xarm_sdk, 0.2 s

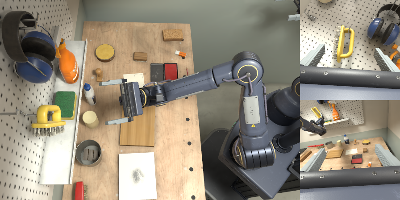R 349 -300 408, 59 80 -7, 79 -60 -14, 110. L 516 505 452, 28 81 52, 75 -52 41, 110. Camera 223 658 1188, 26 -32 -91, -71 -70 4
right.set_servo_cartesian([348.8, -299.6, 407.7, -116.3, -81.0, -10.5])
right.set_gripper_position(850)
left.set_servo_cartesian([516.1, 504.5, 452.0, 38.5, -48.7, -155.5])
left.set_gripper_position(850)

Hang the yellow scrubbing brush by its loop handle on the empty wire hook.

finish()
